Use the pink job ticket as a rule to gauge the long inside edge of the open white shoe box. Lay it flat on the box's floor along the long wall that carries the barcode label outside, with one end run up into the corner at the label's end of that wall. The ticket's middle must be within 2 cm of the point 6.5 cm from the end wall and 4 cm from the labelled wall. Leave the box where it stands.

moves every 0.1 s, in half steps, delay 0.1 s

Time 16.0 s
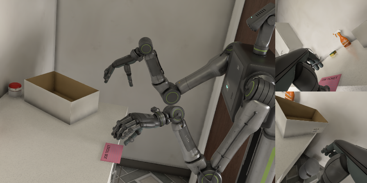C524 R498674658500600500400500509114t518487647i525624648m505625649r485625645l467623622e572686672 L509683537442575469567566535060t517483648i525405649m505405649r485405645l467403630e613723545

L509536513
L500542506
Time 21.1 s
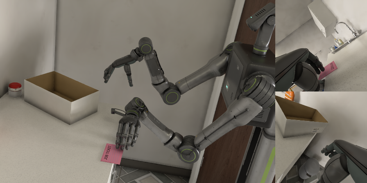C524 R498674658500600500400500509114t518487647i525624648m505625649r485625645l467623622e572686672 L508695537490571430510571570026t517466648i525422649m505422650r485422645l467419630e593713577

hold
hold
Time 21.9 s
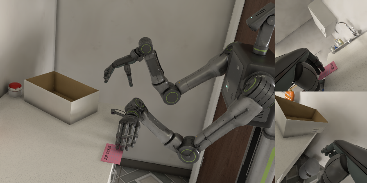C524 R498674658500600500400500509114t518487647i525624648m505625649r485625645l467623622e572686672 L508695536490571430510571570021t517464648i525424649m505425650r485424645l467421630e593713576

L502498500t500495500i500505500m500506500r500505500l500506500
Lt500495500i500505500m500506499r500505500l500506500
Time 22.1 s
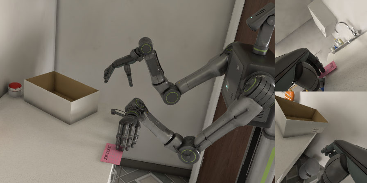C524 R498674658500600500400500509114t518487647i525624648m505625649r485625645l467623622e572686672 L508695536490571430510571570014t518460648i525427649m505429650r485427645l467425630e593713576

Lt501497499i500501500m500502499r500506500l500505500
Lt501490496i500504498m500502498
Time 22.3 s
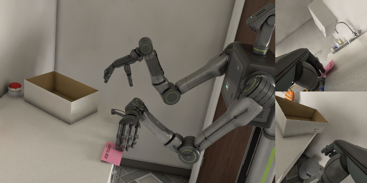C524 R498674658500600500400500509114t518487647i525624648m505625649r485625645l467623622e572686672 L508695536490571430510571570012t518460649i525429650m505431650r485431645l467430630e593713576

Lt501484494i500507497m500503498
Lt501484495i499509497m500504498
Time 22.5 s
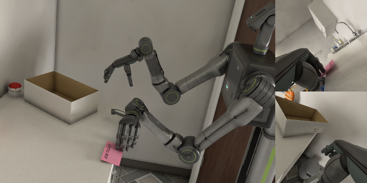C524 R498674658500600500400500509114t518487647i525624648m505625649r485625645l467623622e572686672 L508695536490571430510571570011t518458648i525428650m505431649r485434645l467432630e593713576

Lt501487496i499510497m500505498
L502496500
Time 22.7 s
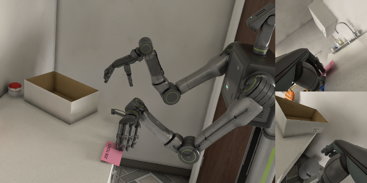C524 R498674658500600500400500509114t518487647i525624648m505625649r485625645l467623622e572686672 L508694536490570430509571570008t518455647i525428649m504431649r485435645l467432630e593713576

L502494500m501506498
L502486500
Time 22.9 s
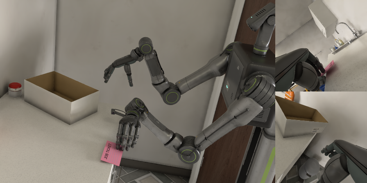C524 R498674658500600500400500509114t518487647i525624648m505625649r485625645l467623622e572686672 L508694536490570429509571569008t519455647i525429649m504431649r485435645l467432630e593713576

L502480500
L502470498t499490497
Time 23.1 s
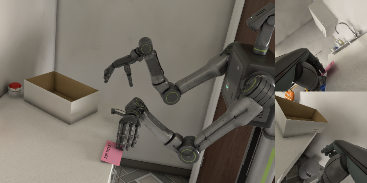C524 R498674658500600500400500509114t518487647i525624648m505625649r485625645l467623622e572686672 L508693536490570429509571569007t519454647i524429649m505431649r485435645l467432630e592713576

L500462496
L499452492t499490497i500508497m500506498r500501500l501501500
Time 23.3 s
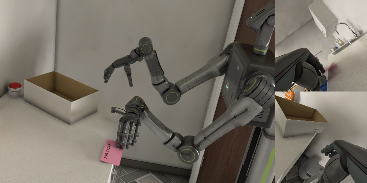C524 R498674658500600500400500509114t518487647i525624648m505625649r485625645l467623622e572686672 L508691536490570430509571570004t519453647i524431649m505432649r485435645l467432630e592712576

L501440488
L501426484i500507498r500502500l500502500
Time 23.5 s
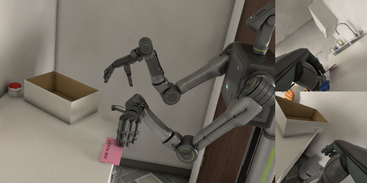C524 R498674658500600500400500509114t518487647i525624648m505625649r485625645l467623622e572686672 L508688535490570430510571570002t518452647i524433648m505433649r485435645l467433630e590711575

L501416482t500491497
L498410478m500505498
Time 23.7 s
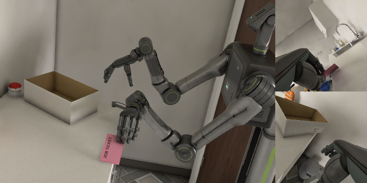C524 R498674658500600500400500509114t518487647i525624648m505625649r485625645l467623622e572686672 L508683534490571430510571570000t517451646i525433648m505434649r485436645l467434630e587710574

L498408478t501492497i500506498r500501500l500501500
L498416480i500507498
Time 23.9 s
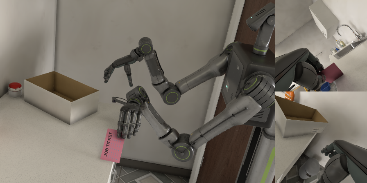C524 R498674658500600500400500509114t518487647i525624648m505625649r485625645l467623622e572686672 L508676533490571430510571570000t517450646i525434648m505434649r485437645l467435630e583708572

L501428484m501505498
L501450492498500500500
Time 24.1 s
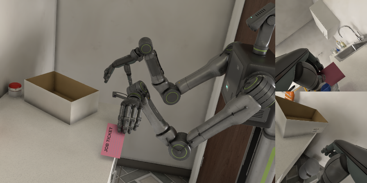C524 R498674658500600500400500509114t518487647i525624648m505625649r485625645l467623622e572686672 L508669531490571430510570570000t517450646i525434648m504435649r485437645l467435630e579705569

hold
hold
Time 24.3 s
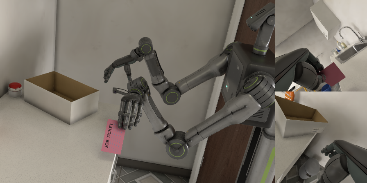C524 R498674658500600500400500509114t518487647i525624648m505625649r485625645l467623622e572686672 L507664530490571430510571570000t518450646i525434648m505435649r485438645l467435630e576703568

L502496500
hold
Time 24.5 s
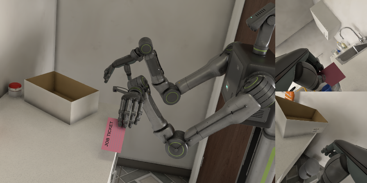C524 R498674658500600500400500509114t518487647i525624648m505625649r485625645l467623622e572686672 L507663530490571430510571570000t518450646i525435648m505435649r485438645l467435630e575702568

hold
L483490509502508500500
L461480519502518498500
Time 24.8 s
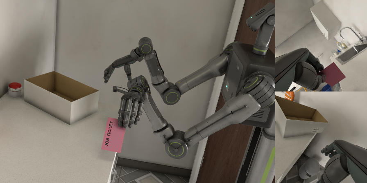C524 R498674658500600500400500509114t518487647i525624648m505625649r485625645l467623622e572686672 L507663529490570430510571570000t518450646i525435648m505435649r485438645l467435630e575702568

L434468531504530498500
L417460539506538498500
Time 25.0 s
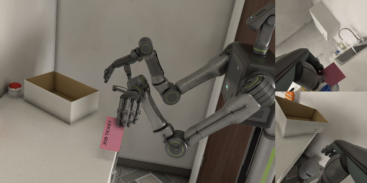C524 R498674658500600500400500509114t518487647i525624648m505625649r485625645l467623622e572686672 L505662530488571431513570570000t518450646i525435648m505435649r485438645l467435630e574701568

L405452547506544498500
L402446552506548498500
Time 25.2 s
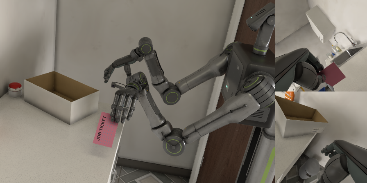C524 R498674658500600500400500509114t518487647i525624648m505625649r485625645l467623622e572686672 L498659533482572433520569569000t518450646i525435648m505435649r485438645l467435630e571699568

L400442560506550500500
L403438564504552500500
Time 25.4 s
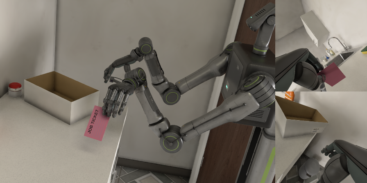C524 R498674658500600500400500509114t518487647i525624648m505625649r485625645l467623622e572686672 L489655537475573437529568567000t518450646i525435648m505435649r485438645l467435630e567695568

L407436569504552502500
L409432571502552502500
